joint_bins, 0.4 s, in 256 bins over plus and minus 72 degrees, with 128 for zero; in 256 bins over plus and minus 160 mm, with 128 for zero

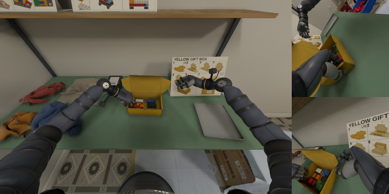R joints 40 50 -32 90 96 -47 27, 617 -208 182, 0 84 -54, 100 3 5, 24, tips 16 30 123, 21 68 125, 4 69 125, -12 70 122, -27 72 109. L joints 48 34 -46 90 81 -75 -63, 552 117 55, 21 -2 -98, 12 99 0, 9, tips 16 -33 125, 22 -57 126, 3 -57 125, -12 -56 121, -28 -54 109. Torso joints 662. Base. Head 0 46. Camera 131 -1 576, 70 0 -72, 0 -100 0

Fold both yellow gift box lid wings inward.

134 117 129 108 136 121 115 78 127 124 129 128 128 128 128 128 128 128 128 128 128 128 128 131 133 134 138 131 125 144 81 128 135 128 128 119 128 128 120 129 128 120 128 128 117 128 128 128 128 128 128 128
